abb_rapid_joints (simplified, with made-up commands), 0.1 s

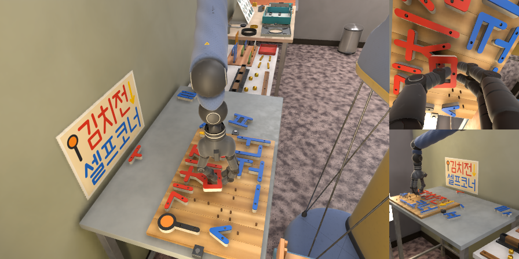R joints 88 11 -111 100 -70 -2 1, 639 89 76, -7 -1 -100, -100 5 7, 10, tips 0 -17 176, 15 14 177, -15 15 178. Torso joints 825. Base. Camera 685 655 724, 4 -78 -62, -100 0 -5
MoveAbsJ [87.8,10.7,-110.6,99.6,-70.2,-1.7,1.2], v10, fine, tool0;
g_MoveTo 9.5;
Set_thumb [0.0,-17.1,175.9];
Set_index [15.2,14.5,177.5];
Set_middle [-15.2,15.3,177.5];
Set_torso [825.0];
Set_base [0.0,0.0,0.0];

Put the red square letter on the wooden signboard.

MoveAbsJ [86.7,7.3,-109.2,93.7,-70.6,-1.1,8.7], v300, fine, tool0;
g_MoveTo 0.0;
Set_thumb [0.0,-5.5,170.8];
Set_index [15.2,4.5,173.8];
Set_middle [-15.2,5.9,173.9];
Set_torso [821.3];
